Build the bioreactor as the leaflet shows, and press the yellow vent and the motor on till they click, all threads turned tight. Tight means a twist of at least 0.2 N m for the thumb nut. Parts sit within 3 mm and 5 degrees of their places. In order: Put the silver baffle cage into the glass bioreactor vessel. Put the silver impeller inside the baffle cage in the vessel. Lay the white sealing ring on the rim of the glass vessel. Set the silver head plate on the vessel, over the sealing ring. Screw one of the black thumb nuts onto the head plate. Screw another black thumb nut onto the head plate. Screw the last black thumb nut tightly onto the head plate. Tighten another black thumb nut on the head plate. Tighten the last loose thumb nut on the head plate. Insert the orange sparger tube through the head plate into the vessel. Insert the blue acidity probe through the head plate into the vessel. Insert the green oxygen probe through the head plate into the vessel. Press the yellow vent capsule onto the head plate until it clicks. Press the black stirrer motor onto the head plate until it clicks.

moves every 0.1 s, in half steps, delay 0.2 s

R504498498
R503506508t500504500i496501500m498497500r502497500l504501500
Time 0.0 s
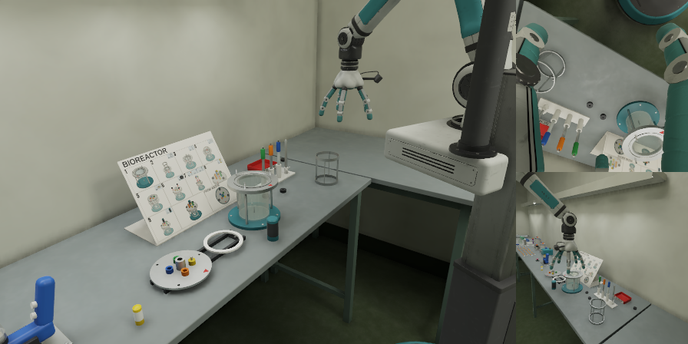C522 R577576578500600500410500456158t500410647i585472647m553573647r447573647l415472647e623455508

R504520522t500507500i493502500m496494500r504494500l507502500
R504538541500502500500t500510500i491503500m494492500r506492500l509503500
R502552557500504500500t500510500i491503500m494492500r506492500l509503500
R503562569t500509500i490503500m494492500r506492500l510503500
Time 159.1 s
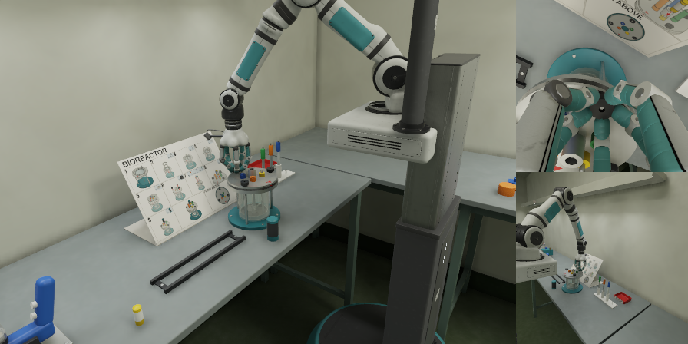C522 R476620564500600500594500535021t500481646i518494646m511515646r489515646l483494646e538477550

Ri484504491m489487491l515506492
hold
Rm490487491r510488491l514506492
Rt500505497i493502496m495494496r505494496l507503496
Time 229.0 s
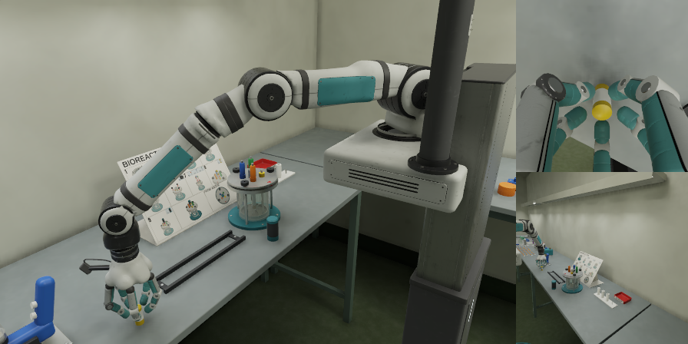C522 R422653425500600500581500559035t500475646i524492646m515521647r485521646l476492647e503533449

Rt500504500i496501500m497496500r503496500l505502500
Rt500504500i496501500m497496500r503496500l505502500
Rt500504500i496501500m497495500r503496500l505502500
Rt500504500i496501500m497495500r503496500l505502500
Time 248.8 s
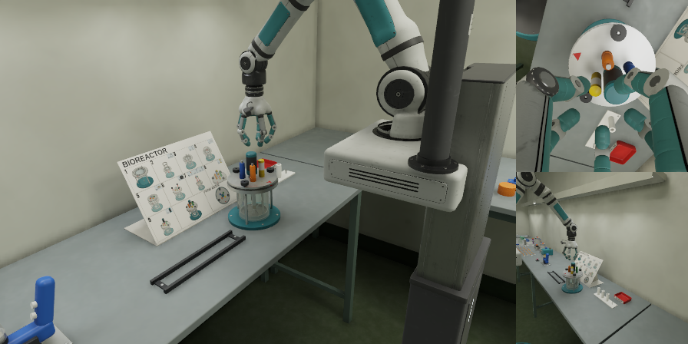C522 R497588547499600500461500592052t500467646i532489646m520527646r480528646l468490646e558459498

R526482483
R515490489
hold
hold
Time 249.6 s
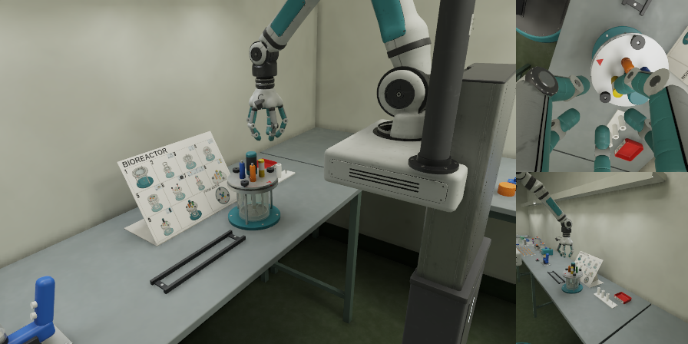C522 R504583541500600500461500592052t500466646i532489646m520527646r480528646l468490646e565455491

hold
hold
hold
hold
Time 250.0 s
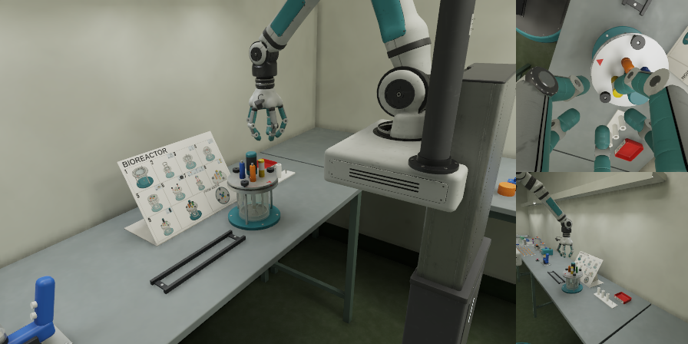C522 R504583541500600500461500592052t500466646i532489646m520527646r480528646l468490646e565455491

hold
hold
hold
hold
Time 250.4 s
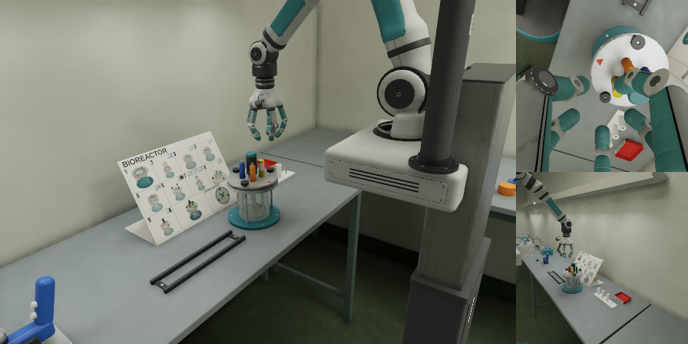C522 R504583541500600500461500592052t500466646i532489646m520527646r480528646l468490646e565455491

done
